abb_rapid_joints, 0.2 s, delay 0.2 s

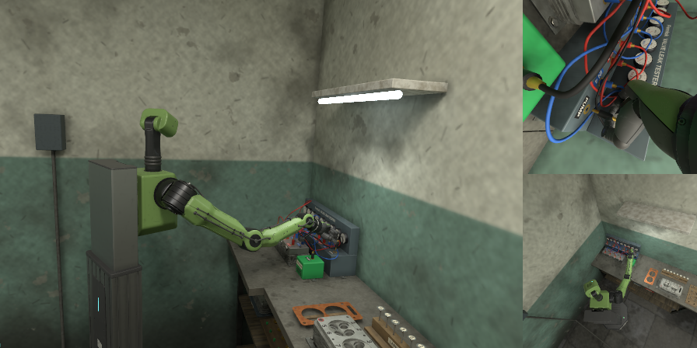R joints 49 18 55 -43 -66, 772 -423 949, 42 -78 -47, 84 53 -13, 1, tips 19 35 106, 18 57 109, 6 45 63, -10 43 56. Torso joints 666. Base. Camera -569 -1247 1513, 69 71 -16, 72 -69 5
MoveAbsJ [49.3,17.9,54.8,-43.0,-65.7], vmax, fine, tool0;
g_MoveTo 0.8;
Set_thumb [19.4,35.2,106.2];
Set_index [18.4,56.7,108.5];
Set_middle [6.4,45.3,62.8];
Set_ring [-10.0,43.1,55.7];
Set_torso [666.3];
Set_base [0.0,0.0,0.0];

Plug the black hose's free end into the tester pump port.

MoveAbsJ [49.4,18.4,56.3,-44.9,-66.3], vmax, fine, tool0;
g_MoveTo 0.0;
Set_thumb [21.8,60.2,88.0];
Set_index [24.4,32.0,89.0];
Set_middle [6.5,45.4,62.8];
Set_ring [-10.0,43.2,55.7];
Set_base [0.0,0.0,0.1];
